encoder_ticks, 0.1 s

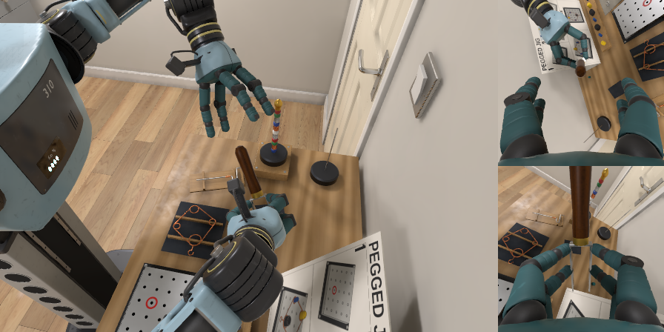R joints 49 54 -42 109 -77 66 -156, 486 -98 224, 15 78 -61, 92 11 37, 24, tips 19 -20 130, 19 20 130, -19 20 130, -19 -20 130. L joints 113 53 -91 125 -80 52 -146, 440 24 334, 36 -62 -70, -61 42 -67, 112, tips 19 65 131, 19 -65 131, -19 -65 131, -19 65 131. Torso joints 705. Base. Camera 457 -400 699, 1 65 -76, 100 0 1
2601,2659,1569,3290,1169,2797,270,24,19,-20,130,19,20,130,-19,20,130,-19,-20,130,3334,2655,1011,3467,1137,2642,389,112,19,65,131,19,-65,131,-19,-65,131,-19,65,131,705,0,0,2048

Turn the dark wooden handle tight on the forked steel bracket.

2601,2659,1569,3290,1169,2797,270,10,19,7,117,18,-21,105,-20,-21,104,-20,21,103,3335,2661,1008,3471,1138,2647,412,102,19,57,131,19,-57,131,-19,-57,131,-19,56,131,705,0,0,2048
